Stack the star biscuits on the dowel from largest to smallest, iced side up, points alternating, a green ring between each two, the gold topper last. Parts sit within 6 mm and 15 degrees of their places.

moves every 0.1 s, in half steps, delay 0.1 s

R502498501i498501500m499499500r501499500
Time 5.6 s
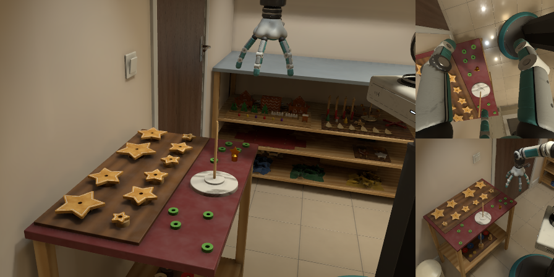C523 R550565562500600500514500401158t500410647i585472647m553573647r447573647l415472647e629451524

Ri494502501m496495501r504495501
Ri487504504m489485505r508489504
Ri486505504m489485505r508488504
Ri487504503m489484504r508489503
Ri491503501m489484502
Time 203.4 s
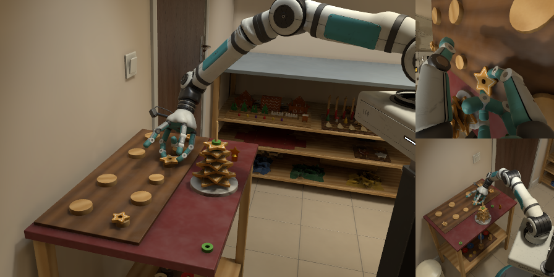C523 R477630530476576439577553536076t500407646i523491650m488483593r484519650l414472647e557521520

R506460494
R506472494
hold
hold
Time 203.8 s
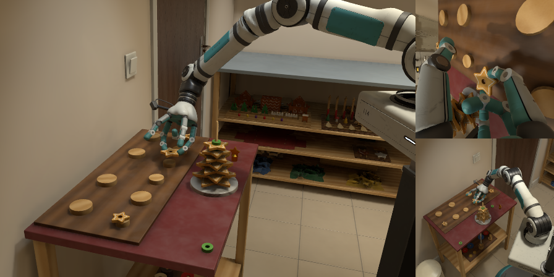C523 R478624529476576439577553536076t500407646i523491650m488483593r484519650l414472647e558515519

hold
R504488498500504500500
R507478497500508500500
R508466495500514500500
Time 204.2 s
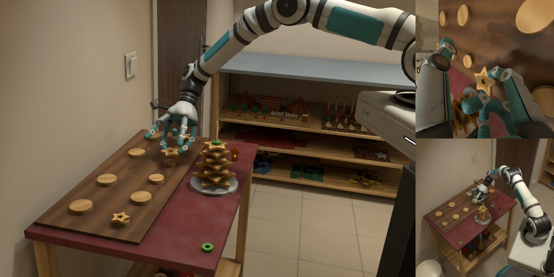C523 R478622529475576440578553533076t500407646i523491650m488483593r484519650l414472647e559512519

R511460493500518500500
R516448489500524500500
R523438481500528500500
R536426473500530500500
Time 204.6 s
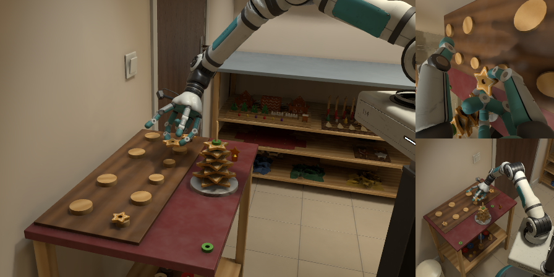C523 R480613528466576444582553521076t500407646i523491650m488483593r484519650l414472647e562502517

R547418465500532500500
R555416461500532500500
R559422457500530500500
R562430451500530500500
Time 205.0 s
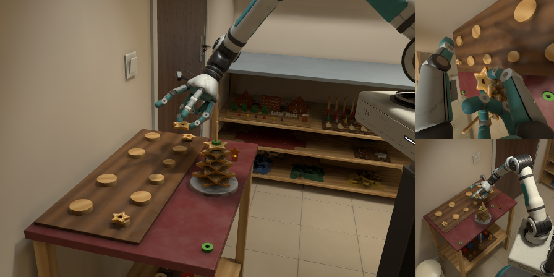C523 R491595519452575455585553499076t500407646i523491650m488483593r484519650l414472647e578473505

R564438453500532500500
R563450454498532499500
R561464458498530499500
R556482462500526500500
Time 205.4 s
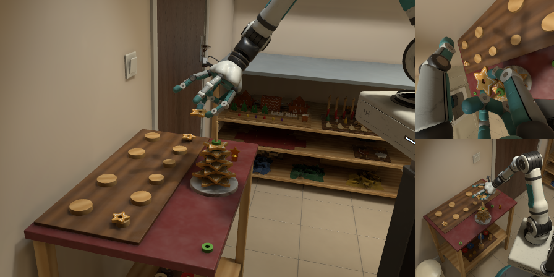C523 R502584511443575466582553480076t500407646i523491650m488483593r484519650l414472647e590461495

R550496465500520500500
R537502474498514499500
R527504483499508497500
hold
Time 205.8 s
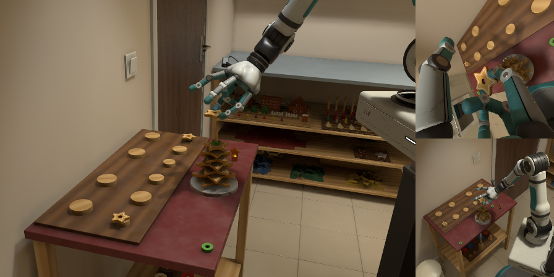C523 R512584505439575475579553469076t500407646i523491650m488483593r484519650l414472647e599454487

R505500499500500500500
hold
hold
hold
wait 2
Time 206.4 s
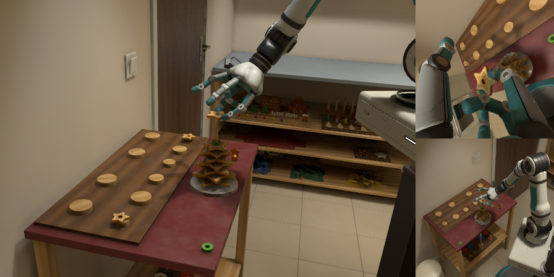C523 R513584504440576475579553469076t500407646i523491650m488483593r484519650l414472647e600454487

R500498500
hold
R500500500
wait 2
R503506499
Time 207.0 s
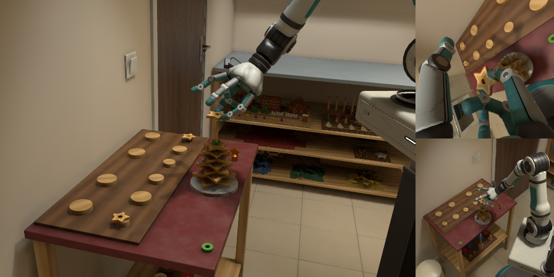C523 R513584504440576475579553469076t500407646i523491650m488483593r484519650l414472647e600454487

R503516499
R503518499
R502514501
R502512501
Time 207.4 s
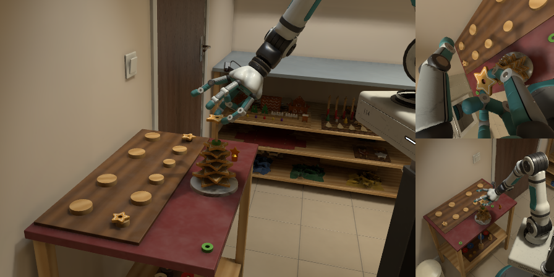C523 R513587504440576475579553469076t500407646i523491650m488483593r484519650l414472647e597455488

R502512501
R503518499
R503524499
R500532500
